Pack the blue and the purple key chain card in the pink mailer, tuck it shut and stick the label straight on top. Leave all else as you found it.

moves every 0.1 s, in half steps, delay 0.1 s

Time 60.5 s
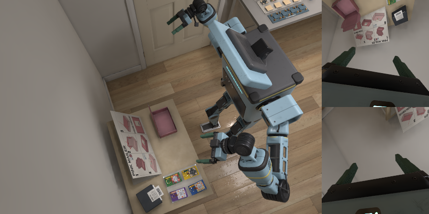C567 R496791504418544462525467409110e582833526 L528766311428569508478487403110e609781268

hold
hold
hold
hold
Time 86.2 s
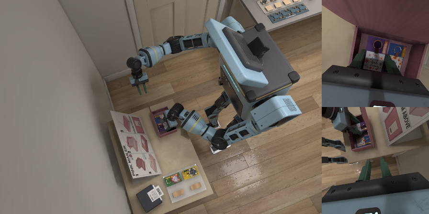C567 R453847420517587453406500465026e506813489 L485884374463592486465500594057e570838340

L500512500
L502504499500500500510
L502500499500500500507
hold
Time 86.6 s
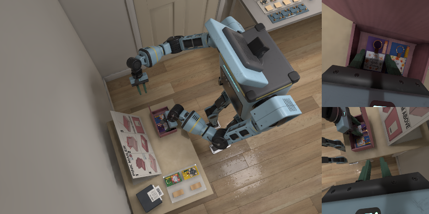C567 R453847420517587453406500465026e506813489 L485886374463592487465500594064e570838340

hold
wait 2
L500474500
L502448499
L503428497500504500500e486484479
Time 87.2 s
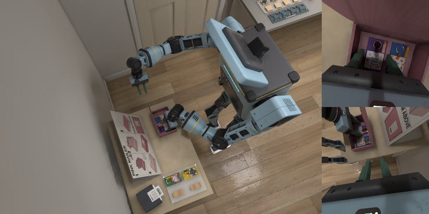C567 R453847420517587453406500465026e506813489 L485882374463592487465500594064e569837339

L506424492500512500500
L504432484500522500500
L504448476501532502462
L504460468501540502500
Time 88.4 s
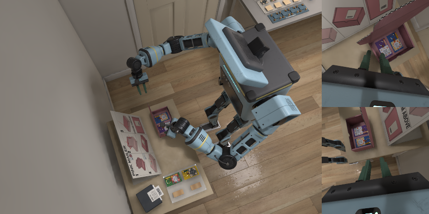C567 R453847420517587453406500465026e506813489 L489853357461589522544497590026e574826307

L494482454503550503500
L491484451502552501500
L489488449502552501500
L486490446503552503500
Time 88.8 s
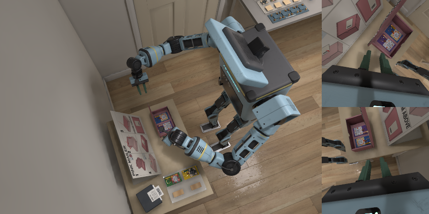C567 R453847420517587453406500465026e506813489 L487849347469588536573498568026e574820300

L486492446503550503500
L488492454501542502500
L491494465501534502500
L495496481501520502500
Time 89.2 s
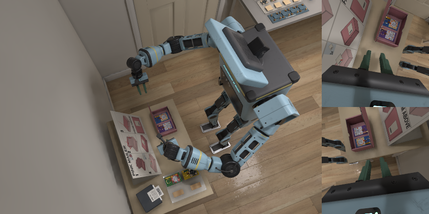C567 R453847420517587453406500465026e506813489 L485847336480587546592499540026e570814299

hold
hold
hold
hold
hold
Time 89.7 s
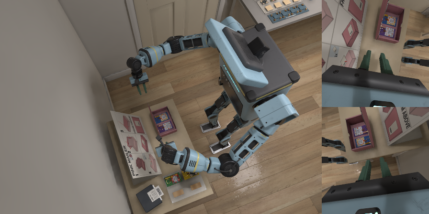C567 R453847420517587453406500465026e506813489 L484847335482586547594500535026e569813299

R508508483 L494506518
R516516465 L487514537500498500500
R525526446500498500500 L481520555
R527528437 L479522563
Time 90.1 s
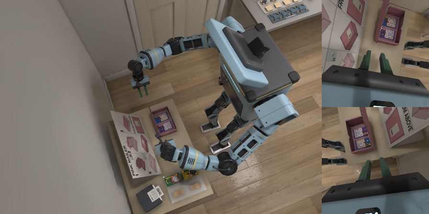C567 R456850414517587453406500465026e507815486 L482849341482586547593500536026e567815303

R525532440500498500500 L481526561
R522532451 L484528548
R514530467 L490526532500498500500
R508524481 L494522518
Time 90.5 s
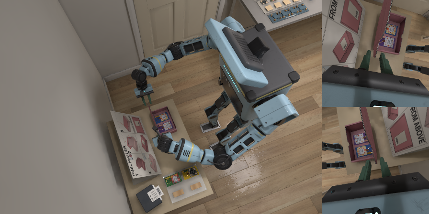C567 R461857403518587453407500464026e508819480 L478855352482586547593500536026e563817309

R504514493 L496512507
hold
hold
hold
R500500500500500500474 L500500500500500500474
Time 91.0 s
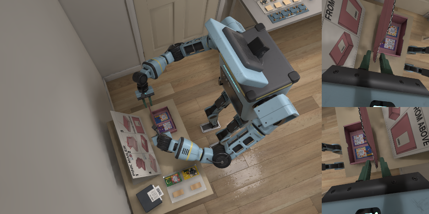C567 R462859402518587453407500464026e508820480 L478856353482586547593500536026e563817310

hold
hold
hold
hold
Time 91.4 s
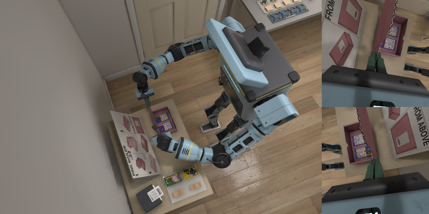C567 R462859402518587453407500464001e508820480 L478856353482587547593500536002e563817310

R500500500500500500500 L502500499500500500500
hold
hold
hold
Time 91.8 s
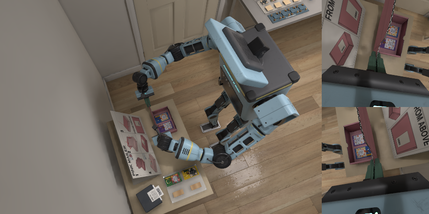C567 R462859402518587453407500464001e508820480 L478856353481587547593500536001e563817310

R500500500500510500504 L500500500500490500504
R502500501500520500500 L502500501500480500500
R505500503500528500500 L505500503500470500500
R507500502500534500500 L507500504500464500500
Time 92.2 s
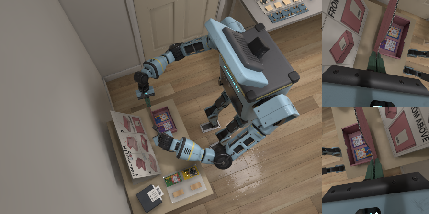C567 R462859402512587451403500476001e510822483 L478856353475587544588500548002e566820309

R507500502500538500500 L507500504500462500500
R506500500500538500500 L505500505500462500500
R506500500500538500500 L505500505500462500500e517512493
R506500500500538500500 L505498505500462500500
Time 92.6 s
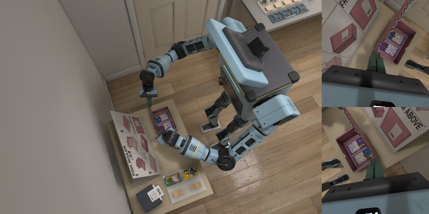C567 R464859402498586450400500504001e515826488 L480856354464587535571500571002e570823307

R506502500502538499500 L503500505500462500500
R506502500501538498500 L503500505500462500500
R506502498499540498500 L503498505501460502500
R508502498500540500500 L503498505499460502500
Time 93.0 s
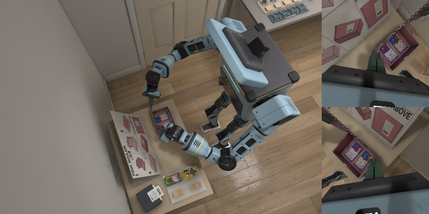C567 R465859402484586452405500533001e518829489 L481857355456587524548500588002e572827309

R508502498502538499500 L502498506499462502500
R508502498502536499500 L502498508501462504500
R508504498500536500500 L504500507500462506500
R512506497497538503500 L504500509498462509500
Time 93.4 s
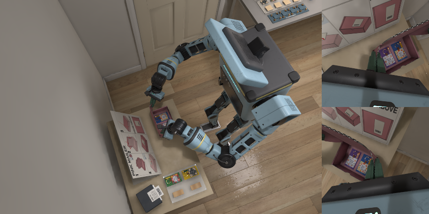C567 R467859401470586458418499557001e522833488 L481857357450586510521501598002e573830313

R512506499496538507500 L507500511499464511500
R514506498496536509500 L509500510500466515500
R514508498493534512500 L509502510498466517500
R515510500491532515500 L509502510497468521500
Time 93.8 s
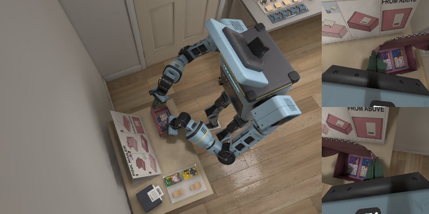C567 R469859401452580465437497578001e528839486 L483857359442581494494503600002e575835319

R515510502490530515500 L509504512498468523500
R515512502488530518500 L511504512500470525500
R515514500488528518500 L511506512499472527500
R515516500487526520500 L513508509499476527500
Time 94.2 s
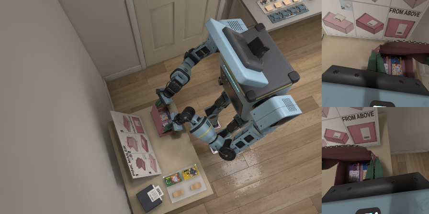C567 R473860401435569470456498590001e539845485 L485859361432570478471502596002e580841326

R517518502485522522500 L513508511497480530500e527522518
R518520504484518527500 L513512509497482534500e530520513
R516524506485512531500 L515514509495488535500
R515526509488506532500 L517516508493494535500
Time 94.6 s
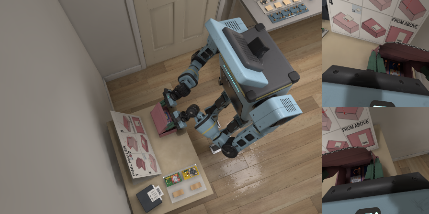C567 R476863401418550471469504595001e552851486 L488862363421551466459498591002e587846329

R515528509488504532500 L516518506489498536500
R512528507490502532500e553510511 L514518505489500536500
R510526506493502527500e540506504 L512516505489502530500
R508522506495502520500 L507512504492502523500
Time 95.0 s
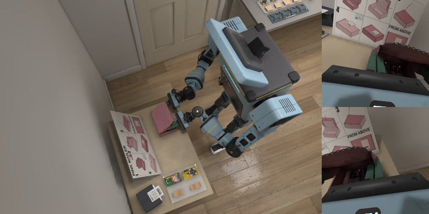C567 R479867402409526468468506595001e563853489 L491866364412527461459496591002e593849330

R505516503499502511500 L505506503497502513500
hold
hold
hold
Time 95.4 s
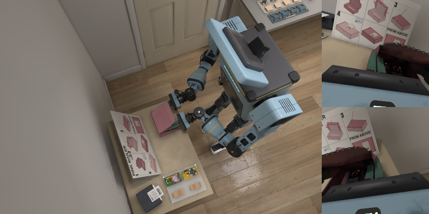C567 R480868403407519467468506595001e566853489 L492867365410521461460495591002e594849330

L500498500500500500512
hold
hold
hold
L510498506
